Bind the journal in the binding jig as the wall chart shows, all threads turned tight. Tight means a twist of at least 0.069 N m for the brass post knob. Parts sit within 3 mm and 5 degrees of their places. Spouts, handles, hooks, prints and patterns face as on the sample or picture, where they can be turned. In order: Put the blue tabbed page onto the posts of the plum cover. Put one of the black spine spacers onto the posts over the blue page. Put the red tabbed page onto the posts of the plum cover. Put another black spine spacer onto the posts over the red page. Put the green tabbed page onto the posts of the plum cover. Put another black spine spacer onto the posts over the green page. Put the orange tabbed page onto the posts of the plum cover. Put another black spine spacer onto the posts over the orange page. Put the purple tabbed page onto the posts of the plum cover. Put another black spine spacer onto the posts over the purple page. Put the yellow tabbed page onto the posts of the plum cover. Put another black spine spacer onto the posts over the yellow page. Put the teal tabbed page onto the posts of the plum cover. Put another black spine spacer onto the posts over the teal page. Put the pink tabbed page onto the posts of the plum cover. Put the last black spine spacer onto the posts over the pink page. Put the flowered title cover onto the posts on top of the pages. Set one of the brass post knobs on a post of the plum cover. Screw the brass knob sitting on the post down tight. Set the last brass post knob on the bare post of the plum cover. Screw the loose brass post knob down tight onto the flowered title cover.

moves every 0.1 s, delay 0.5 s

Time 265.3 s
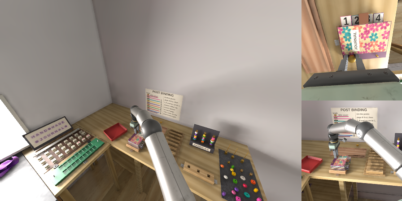C527 R469668421500600499443500418033e501585340

hold
hold
R500496500
R500492500
R501487500500497500500
R502485502500495499500
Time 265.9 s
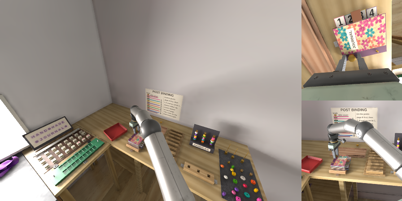C527 R469668421500600500438500422033e500585340

R504486504501492498500
R506489505501488498505
R509492507502486498500
R512495511502486497500
R516497514501486497500
R521499517501486497500
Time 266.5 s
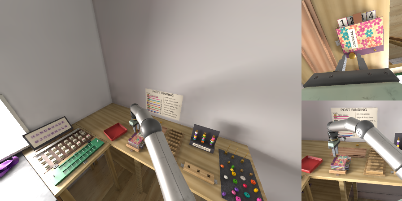C527 R469662421501600501442501418033e501583339

R525502520501486496500
R526505521501486496500
R525507521502486496500
R524506519502485496500
R522507517502484496500
